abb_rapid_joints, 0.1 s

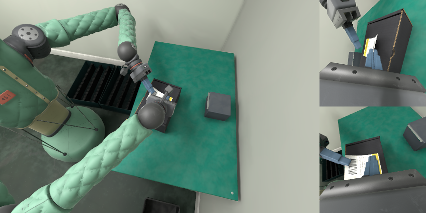R joints 91 13 -83 82 -66 52 -32, 818 278 146, -5 76 -64, 100 6 0, 0. L joints 65 71 -55 130 -122 53 -36, 733 289 137, 77 -37 -52, -57 -4 -82, 0. Torso joints 457. Base. Camera 937 -53 733, -20 42 -88, 90 44 1
T_ROB_R: MoveAbsJ [91.4,13.5,-83.1,82.2,-66.2,52.2,-31.7], vmax, fine, tool0;
T_ROB_R: g_MoveTo 0.0;
T_ROB_L: MoveAbsJ [64.6,71.3,-55.2,129.7,-122.3,52.9,-35.9], vmax, fine, tool0;
T_ROB_L: g_MoveTo 0.0;
Set_torso [456.6];
Set_base [0.0,0.0,0.0];

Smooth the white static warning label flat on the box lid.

T_ROB_R: MoveAbsJ [91.4,13.4,-83.1,82.2,-66.2,52.2,-31.7], vmax, fine, tool0;
T_ROB_L: MoveAbsJ [64.5,71.4,-55.2,129.7,-122.3,52.8,-35.9], vmax, fine, tool0;
T_ROB_L: g_MoveTo 0.2;
